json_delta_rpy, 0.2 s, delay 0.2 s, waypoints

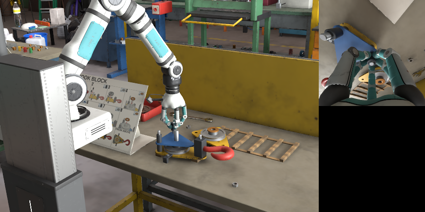R 486 -155 97, 0 0 -100, 95 -31 0, 15, tips 0 -17 144, 15 -5 144, 9 12 144, -9 12 144, -15 -5 144. Base. Camera -907 -1144 833, 74 57 -35, 59 -80 -4

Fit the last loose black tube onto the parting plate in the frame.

{"arm": {"position": {"x": -0.1, "y": 0.3, "z": -13.4}, "rotation": {"roll": -0.2, "pitch": -0.2, "yaw": -0.2}, "grip": 0.00, "thumb": {"thumb_x": 0.0, "thumb_y": 16.0, "thumb_z": -10.0}, "index": {"index_x": -19.8, "index_y": 4.2, "index_z": -12.0}, "middle": {"middle_x": -9.7, "middle_y": -13.0, "middle_z": -9.3}, "ring": {"ring_x": 11.4, "ring_y": -20.8, "ring_z": -17.0}, "little": {"little_x": 16.3, "little_y": 8.1, "little_z": -10.2}}, "base": {"forward": 0.3, "left": 0.6, "turn_left": 0.0}}
